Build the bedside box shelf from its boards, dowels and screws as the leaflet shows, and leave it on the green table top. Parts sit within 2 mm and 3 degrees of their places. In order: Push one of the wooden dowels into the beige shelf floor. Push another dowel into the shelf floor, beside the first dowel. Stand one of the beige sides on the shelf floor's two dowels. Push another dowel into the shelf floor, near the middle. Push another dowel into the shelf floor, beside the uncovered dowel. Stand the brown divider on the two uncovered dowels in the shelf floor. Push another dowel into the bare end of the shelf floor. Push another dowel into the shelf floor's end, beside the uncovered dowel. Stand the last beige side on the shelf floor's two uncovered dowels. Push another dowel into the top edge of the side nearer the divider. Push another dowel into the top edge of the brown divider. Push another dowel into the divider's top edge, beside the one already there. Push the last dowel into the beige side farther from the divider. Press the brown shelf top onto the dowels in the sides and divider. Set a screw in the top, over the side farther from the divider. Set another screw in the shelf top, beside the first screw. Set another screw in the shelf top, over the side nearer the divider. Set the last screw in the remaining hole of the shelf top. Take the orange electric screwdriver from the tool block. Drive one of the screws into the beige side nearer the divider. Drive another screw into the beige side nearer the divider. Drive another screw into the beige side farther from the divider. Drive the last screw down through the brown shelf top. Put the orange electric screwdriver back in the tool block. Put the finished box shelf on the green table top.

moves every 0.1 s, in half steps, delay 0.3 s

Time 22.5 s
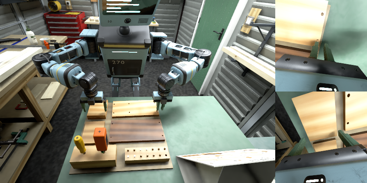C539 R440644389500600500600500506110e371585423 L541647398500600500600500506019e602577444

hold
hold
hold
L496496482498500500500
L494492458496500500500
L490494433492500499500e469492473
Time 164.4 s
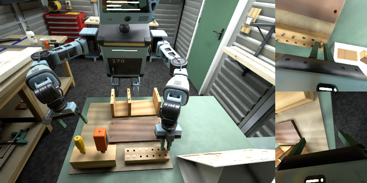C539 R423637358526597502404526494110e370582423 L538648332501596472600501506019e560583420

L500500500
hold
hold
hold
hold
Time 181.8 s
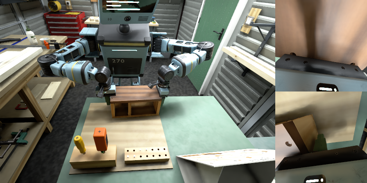C539 R457643403504600499401504489000e380585418 L540643412497600499489501599080e606568450

R492550503
hold
L508548501
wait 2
R490526503 L508526503
R490498503 L508502503
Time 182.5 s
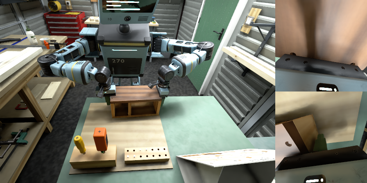C539 R458644403505600499401505489000e380586418 L540643412496600499489501599080e606569450

R492456501e506464495 L506466501
R498410500498498504500e504442498 L504424502e497458510
R500384500498488502500 L500396502
R498392500500472502519 L504394502500500498500
R498432496500438500500 L518408500
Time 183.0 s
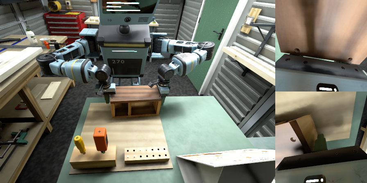C539 R456637403500600500401500489000e380583418 L541638412499600500489500599080e606567450

R499474494500406500500 L530428503
R497494494502392500500 L535464505
R499498492500392500500e500500500 L532496503
R497500492500392500500 L520508500
R497498492500390500500
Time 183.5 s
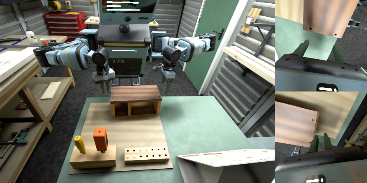C539 R456617403500600500421500439019e381572418 L546613413500600499489500599080e608557457

R497498494500390500500
R497496492500390500500
R497496492500390500500
R497496494500392500500e500500500
R497496494500398500500
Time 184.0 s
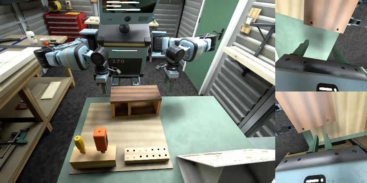C539 R455616401500600500512500401019e381573418 L549614413500600500489500599080e611558460

R497496494500408500500
R500498496500428500500
R500500496500452500500
R500500498500476500500
hold
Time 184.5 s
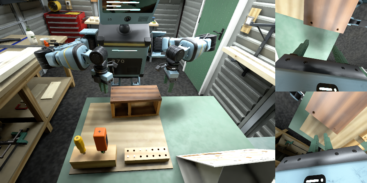C539 R455614399500600500587500451019e382574417 L549614413500600500489500599080e611558460

hold
R500502500 B500500501
B501501509
B502502523
B503503539
B503504552
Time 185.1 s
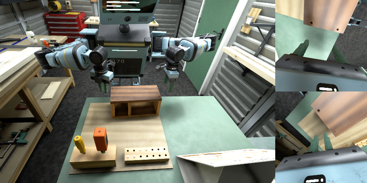C539 R455614399500600500594500465019e382575417 L549614413500600500489500599080e611558460

B504505562
L500500502 B505505568
B505505568
B504505565
B504504557
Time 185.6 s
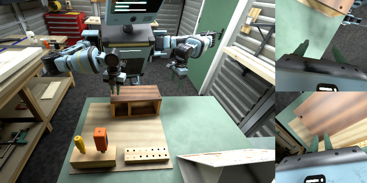C539 R475615395500600500598500480019e400575402 L566614424500600500473500596080e619558480

B503503546
B502502532
B501501516
hold
hold
